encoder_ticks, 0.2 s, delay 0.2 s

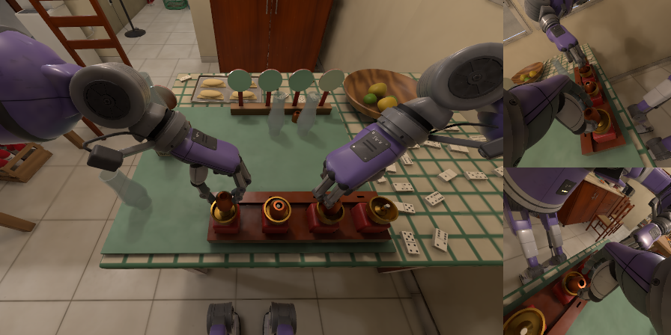R joints 112 71 -84 128 118 -71 -60, 329 -163 162, -1 -2 -100, -38 92 -1, 31, tips 15 22 125, 24 68 125, 6 68 126, -11 43 56. L joints 134 54 -112 131 111 -42 -15, 329 53 161, -23 -3 -97, -13 99 0, 30, tips 16 -23 124, 25 -68 126, 7 -68 125, -11 -43 56. Torso joints 374. Base. Head 0 56. Camera 174 0 481, 57 0 -82, 0 -100 0
3317,2853,1096,3506,3391,1239,1362,31,15,22,125,24,68,125,6,68,126,-11,43,56,3578,2661,770,3540,3316,1570,1881,30,16,-23,124,25,-68,126,7,-68,125,-11,-43,56,374,0,0,2048,2047,2681

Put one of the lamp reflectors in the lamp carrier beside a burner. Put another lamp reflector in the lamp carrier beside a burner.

3356,2805,1106,3285,3411,1253,1531,44,15,16,125,24,75,125,6,76,125,-10,40,64,3614,2574,767,3373,3323,1626,2060,44,15,-17,125,24,-77,126,7,-76,125,-10,-41,63,375,0,0,2048,2047,2679
